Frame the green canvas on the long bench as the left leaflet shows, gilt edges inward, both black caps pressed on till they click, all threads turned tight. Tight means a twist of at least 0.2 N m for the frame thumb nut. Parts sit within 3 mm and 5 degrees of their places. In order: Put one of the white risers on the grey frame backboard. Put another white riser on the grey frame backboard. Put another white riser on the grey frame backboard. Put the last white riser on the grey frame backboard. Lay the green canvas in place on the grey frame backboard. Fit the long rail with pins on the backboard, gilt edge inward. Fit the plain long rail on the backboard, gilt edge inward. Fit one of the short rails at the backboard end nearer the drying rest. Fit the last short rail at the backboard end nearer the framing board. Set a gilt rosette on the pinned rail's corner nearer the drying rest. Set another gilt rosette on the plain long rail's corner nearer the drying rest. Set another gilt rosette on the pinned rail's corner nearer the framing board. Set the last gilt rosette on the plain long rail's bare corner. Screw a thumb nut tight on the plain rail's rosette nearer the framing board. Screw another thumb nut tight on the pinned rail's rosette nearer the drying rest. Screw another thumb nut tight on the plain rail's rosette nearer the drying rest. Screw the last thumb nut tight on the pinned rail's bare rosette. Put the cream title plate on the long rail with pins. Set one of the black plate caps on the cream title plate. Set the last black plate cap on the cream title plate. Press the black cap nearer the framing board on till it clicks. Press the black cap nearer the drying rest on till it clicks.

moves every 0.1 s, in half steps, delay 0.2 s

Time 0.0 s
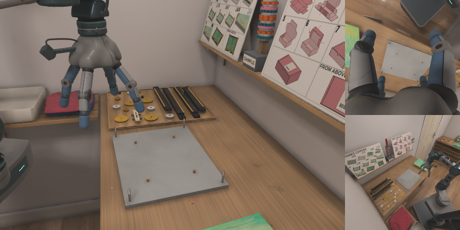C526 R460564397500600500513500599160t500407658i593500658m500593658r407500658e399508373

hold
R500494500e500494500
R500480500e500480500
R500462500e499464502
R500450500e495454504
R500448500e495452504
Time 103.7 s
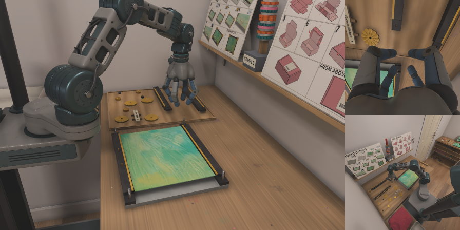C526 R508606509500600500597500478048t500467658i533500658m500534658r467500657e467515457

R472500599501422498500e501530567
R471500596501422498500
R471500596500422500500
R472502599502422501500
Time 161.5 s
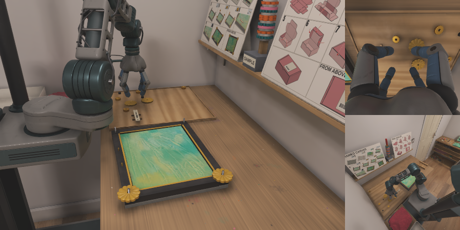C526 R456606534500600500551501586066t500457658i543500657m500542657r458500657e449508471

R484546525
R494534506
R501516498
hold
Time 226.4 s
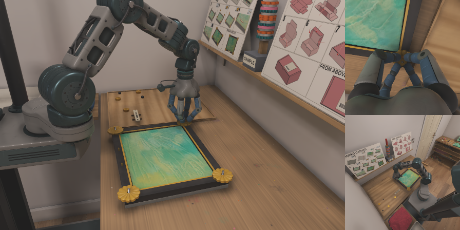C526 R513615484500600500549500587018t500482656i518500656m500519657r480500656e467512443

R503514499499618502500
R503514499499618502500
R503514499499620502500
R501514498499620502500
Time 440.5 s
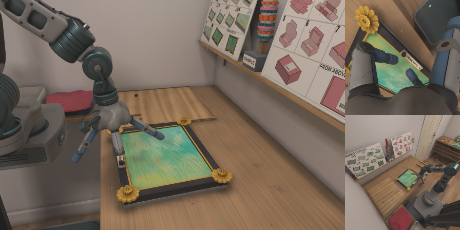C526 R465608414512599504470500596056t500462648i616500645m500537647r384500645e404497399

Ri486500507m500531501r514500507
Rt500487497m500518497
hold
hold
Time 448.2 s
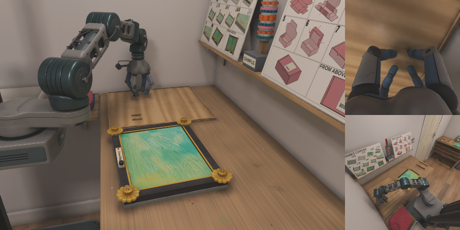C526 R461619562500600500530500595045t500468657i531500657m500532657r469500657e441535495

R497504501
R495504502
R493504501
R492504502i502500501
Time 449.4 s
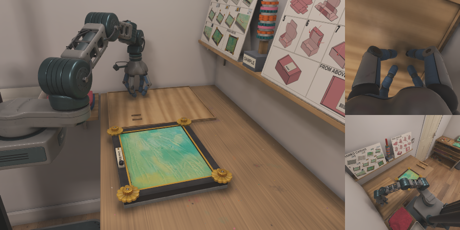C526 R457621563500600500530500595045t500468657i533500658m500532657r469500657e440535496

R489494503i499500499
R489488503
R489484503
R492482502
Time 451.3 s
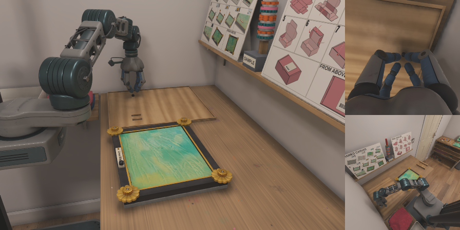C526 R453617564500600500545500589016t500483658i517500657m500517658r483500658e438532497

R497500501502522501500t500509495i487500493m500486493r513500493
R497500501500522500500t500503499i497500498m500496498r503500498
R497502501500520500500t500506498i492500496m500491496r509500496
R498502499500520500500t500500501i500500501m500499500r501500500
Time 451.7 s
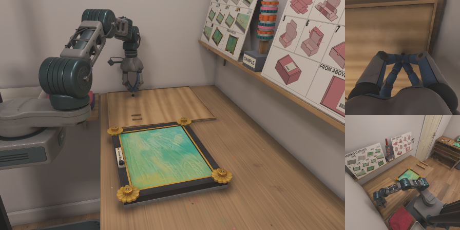C526 R452617565500600500558500581003t500489655i511500655m500511655r489500655e437532497

R498502499500522500500e499508497
R497502501500522500500i499500500
R497504501500518500500t500498501i501500501m500502501r498500501
R500510500500512500500
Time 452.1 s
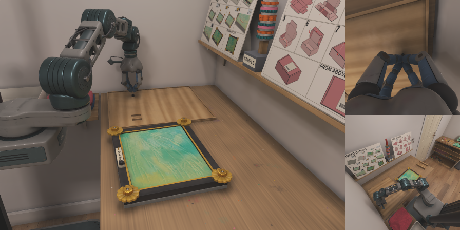C526 R451617565500600500570500571005t500488657i513500656m500512656r488500656e437533497

R500518500r499500501
R500522500
R499522497
R500514484
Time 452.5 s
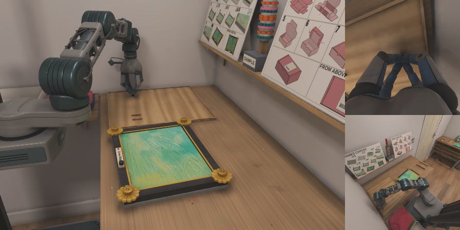C526 R451620565500600500575500566008t500486658i514500657m500513657r486500657e437534497

R498506471
R498500462
R498500462
R498502462i500500501
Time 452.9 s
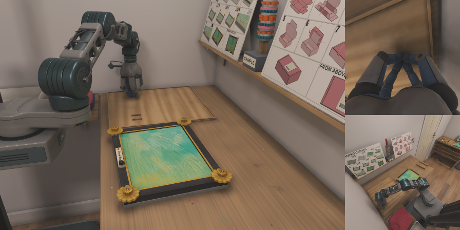C526 R451622562500600500575500566009t500486658i514500657m500514657r486500657e437534495

R498500462
R498500462
R500500463t500501500i499500500
R497502464m500500501
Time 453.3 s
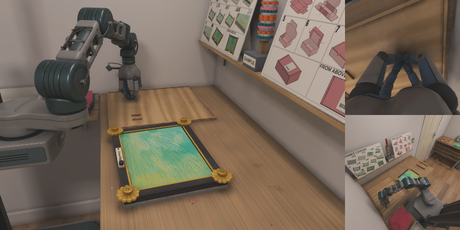C526 R451622553500600500575500566009t500486658i514500658m500514657r486500657e437529487

R497502464
R498502462i499500499
R498500462
R498500462
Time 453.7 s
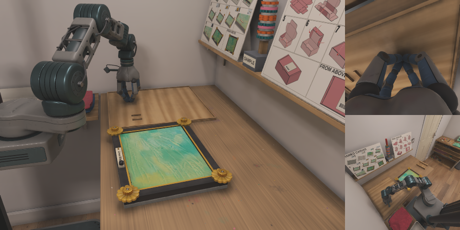C526 R450622546500600500575500566009t500487658i514500658m500514658r486500657e436526481

R499500465t500500499m500498499
R500502463e496492470
R497502464e494492469
R498500462e494492469
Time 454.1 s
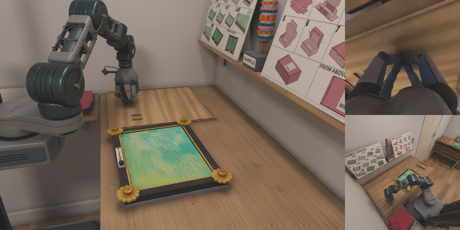C526 R450622538500600500575500566009t500487657i513500657m500514658r486500657e435523475

R498500462m500499499e495488472
R498502462
R497502464m500499499
R497502464t500500501
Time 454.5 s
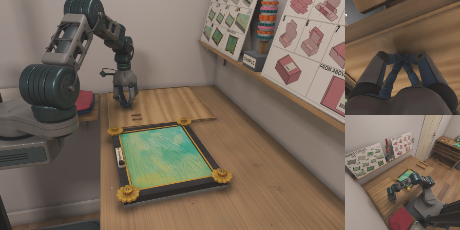C526 R449622530500600500575500566008t500486657i513500657m500513658r486500657e434521469

R498500462
R500500463
R498502462r501500500
R497502464
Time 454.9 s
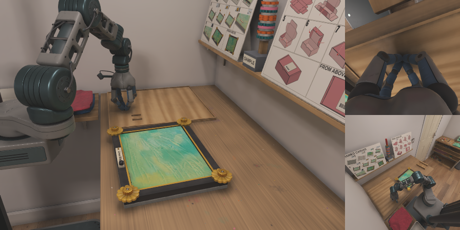C526 R449622523500600500575500566008t500486658i513500657m500513657r486500657e433518464

R497500464
R500500463
R500502463t500501499
R498502462
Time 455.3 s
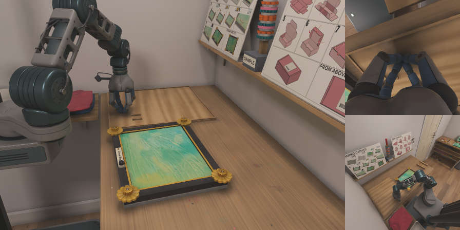C526 R448622515500600500575500566008t500486658i513500657m500513657r487500658e431515458

R498502462
R497500464
R498496467m500500501
R500476479
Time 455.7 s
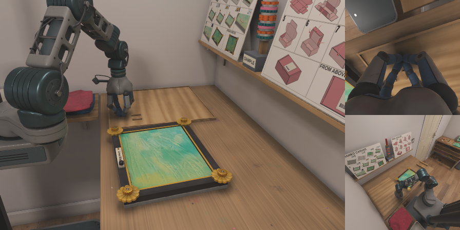C526 R448622508500600500575500566007t500487657i513500657m500513657r487500658e430513454

R503456490
R510440499
R518438501r499500500
R521444500e498492478
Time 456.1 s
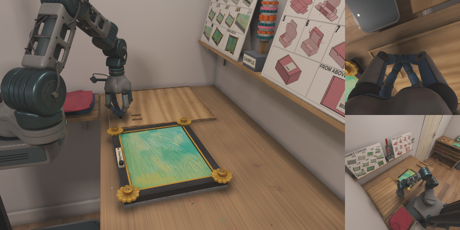C526 R448616503500600500575500566008t500487657i513500657m500513658r487500658e428508447

R516456500
R510474499
hold
hold
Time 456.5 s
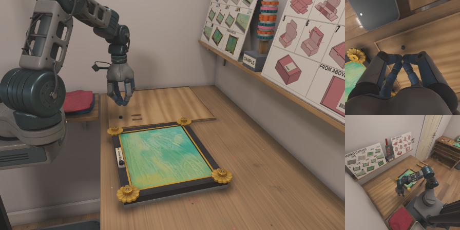C526 R451605503500600500575500566007t500487657i513500657m500513658r486500658e428507443

hold
hold
Rt500496502i506500503m500504501r495500502
Rt500477507i529500508m500523506r471500508
Rt500449508i573500502m500552507r427500502
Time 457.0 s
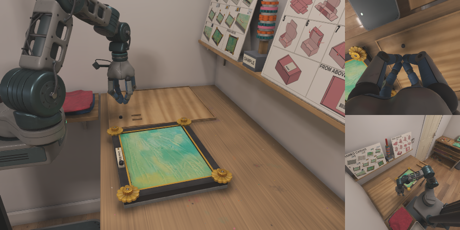C526 R452605503500600500575500566008t500487657i513500657m500513658r486500658e428507443

Rt500439501i592500485m500568499r408500486
Rt500447493i571500480m500558493r429500480
Rt500468492r462500482
Ri521500485r484500489
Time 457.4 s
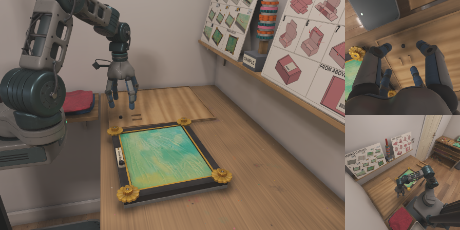C526 R452605503500600500575500566122t500429664i591500658m500570664r408500659e428507443

Ri514500489
Rr494500495
R497500501500488500500t500512500m500488500r492500493
R495502502499468497500m500488500
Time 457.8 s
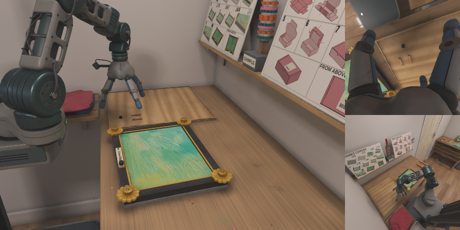C526 R452605503500600500575500566160t500407658i620500641m500593658r384500645e428507443

R495504502498452495500t500510499m500489499
R494504503498442492500t500510499m500490499
R492504502498438492500t500511500m500489500
R490504501498438492500t500512500m500488500
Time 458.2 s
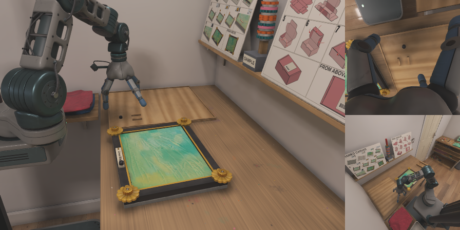C526 R451606503503600500556499583141t500420658i624500638m500580657r376500638e427506444

R492506502498440492500t500512500m500488500
R493504501498440492500t500511500m500488500
R493508501498440492500t500512500m500488500
R493516501498440492500t500512500m500488500
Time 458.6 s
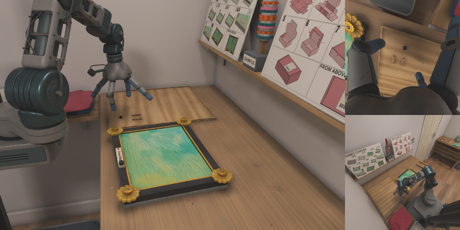C526 R449607504508600501515498599112t500436658i624500638m500566657r376500638e426505444

R496532503498452495500t500512500m500488500
R501552503499474497500t500512493m500488499e500520521
R502558501t500512483m500488490
R503552499t500512475m500488482
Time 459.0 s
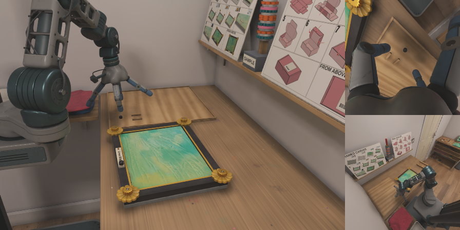C526 R448610504512599503479499598086t500449658i624500638m500554658r376500638e425504445

R503536499500500500500t500512478m500487472
R503518499t500511487m500488479
Rt500510495m500489487
Rm500490495
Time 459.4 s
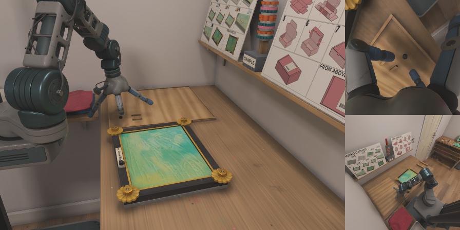C526 R449621504512599503475500597048t500468630i624500638m500535635r376500638e426509450

Rt500506499
Rt500504500m500495500
Rt500501499i500500501m500498499
Rt500504497i497500503m500494496r503500502
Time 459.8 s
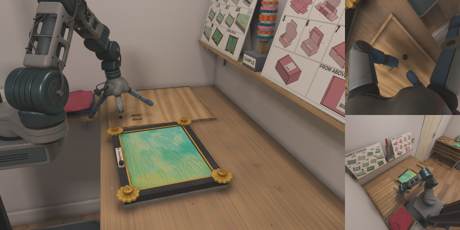C526 R449621504512599503475500597029t500476627i624500638m500525627r376500638e426509450

Rt500502499i499500501m500498498r501500500
R498502499t500503498i495500504m500495497r504500503
R496516500t500498502i502500498m500501502r498500499
R493532501t500498502r499500499
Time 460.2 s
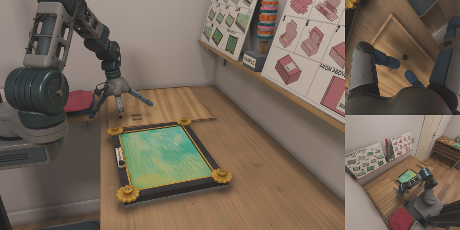C526 R449621504512599503475500597021t500481626i622500640m500520625r378500639e426509450

R493536501501500498500r498500498
R496532500i501500499r499500499
R498526499
R500522500
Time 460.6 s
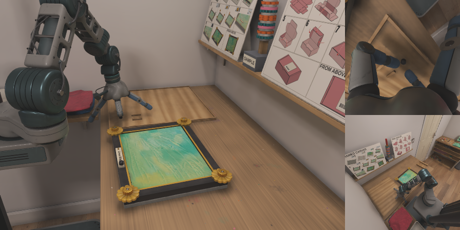C526 R448627504513599503475500597023t500479627i624500638m500521627r377500639e426511453

R500514500
hold
Rm500500501
hold
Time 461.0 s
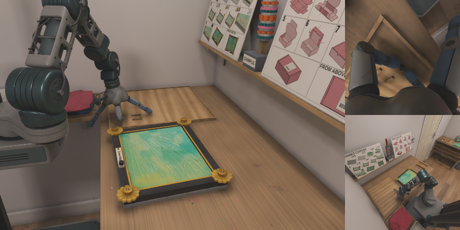C526 R448631504513599504476500597023t500479627i624500638m500521627r376500638e426513455

hold
Rt500504501m500496501
hold
Rt500504501m500496501
Rt500504501m500496501
Rt500504501m500496501
Rt500504501m500496501
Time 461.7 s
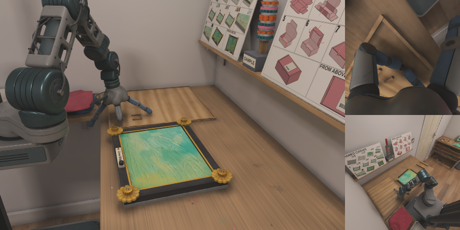C526 R448631504513599504476500597014t500484627i624500638m500517627r376500638e426513455

Rt500499500m500500499
Rt500500499i496500503m500498498r504500504
R500502500i494500505r507500506
R500496500t500501500i493500505
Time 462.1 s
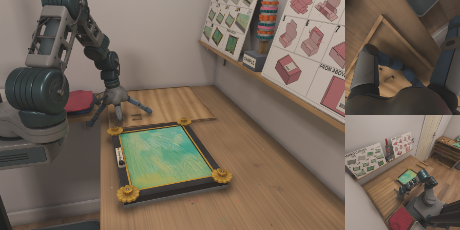C526 R448631504513599504476500597009t500486627i624500638m500515627r376500638e426513455

R500490500i494500505r507500505
R500486500m500499500r507500505
R500482500i497500502r507500505
R500480500i496500503
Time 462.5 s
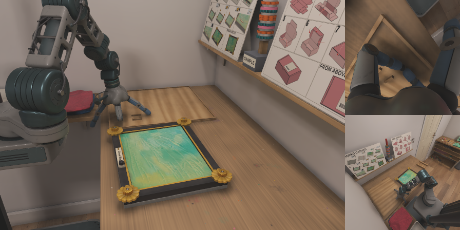C526 R448630504513599504475500597010t500486627i616500644m500514626r384500645e426512454

R500478500r502500501
R500478500
R500484500
R500492500
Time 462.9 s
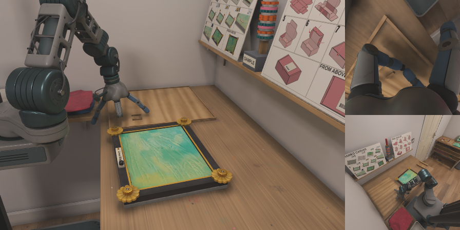C526 R448626504513599504475500597010t500486627i612500647m500515627r390500649e426510453

hold
hold
R501470498
R502440497
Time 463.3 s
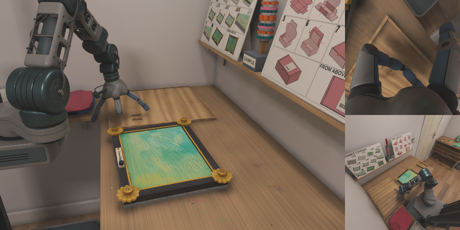C526 R448624504513599504475500597010t500486627i612500648m500515627r390500648e426509452

R504428477
R507436456
R513458432
R515480417499498502500i499500501m500498498r500500501
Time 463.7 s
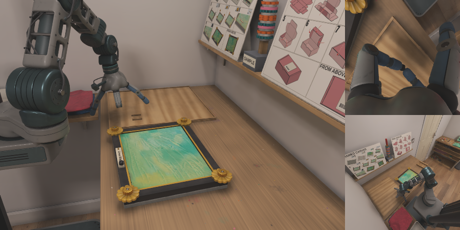C526 R448614502513599504475499597010t500486627i612500648m500515627r390500648e424505445

R516496410i498500502r501500501
R516500410498498499500i499500501r501500501
R516500410498498499500e475492438
R516500410m500498499r499500499
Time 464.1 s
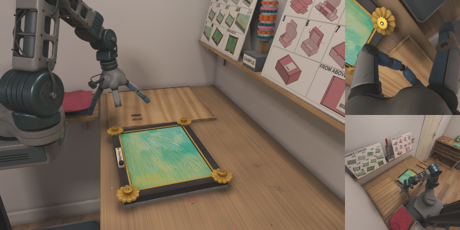C526 R451608486513599504474499597010t500486627i611500648m500515627r389500649e421500430

R514500409
R516500410500498500500r500500499
R516500410i498500501m500498498r502500501
R516500410t500502499m500497498r504500503
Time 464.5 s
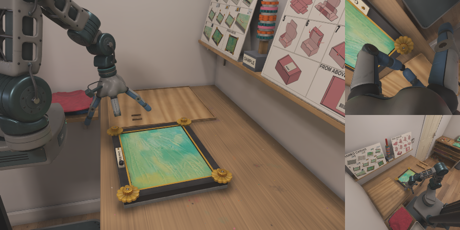C526 R454608467513599504473500596010t500486627i610500649m500514627r390500649e416498417

R516500410497498501500i496500502
R516502410i495500503r505500503
R515512417i495500503e473502478
R512524429500500500500r504500502e483506493
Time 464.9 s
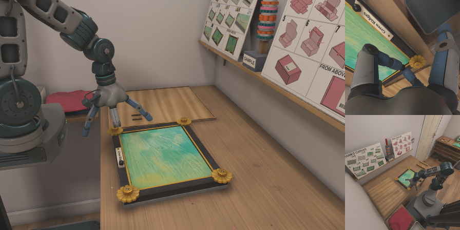C526 R457608446513599504471500596009t500486627i607500651m500514627r393500651e409496405

R507534456e502508505
R504536484e516508512
R503524499
R500508500t500501499i502500499m500499499r497500499
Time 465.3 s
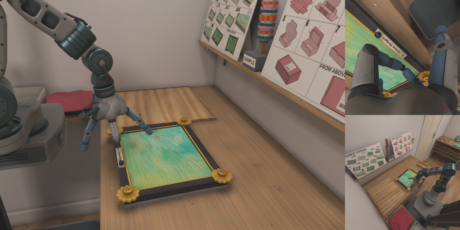C526 R459614434512599504471499596009t500486627i603500653m500514627r397500653e408498405

Ri505500497r495500497
R500500500i506500496r494500496
Ri505500497m500498499r495500497
hold
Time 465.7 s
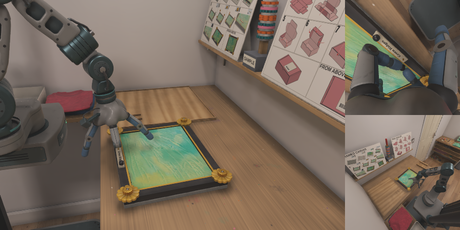C526 R459616434512599504471500596009t500486627i605500652m500514627r395500652e409498406

hold
R500512500i501500499r499500499
R500524500
R502524501
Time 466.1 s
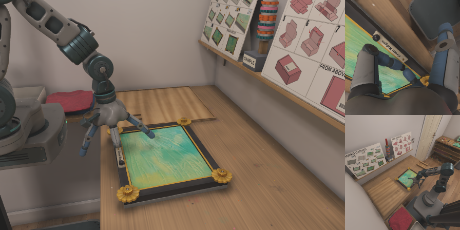C526 R459616434513599504471500596009t500486627i610500649m500514627r390500649e410498406

R500518500
R500510500
hold
R500500500
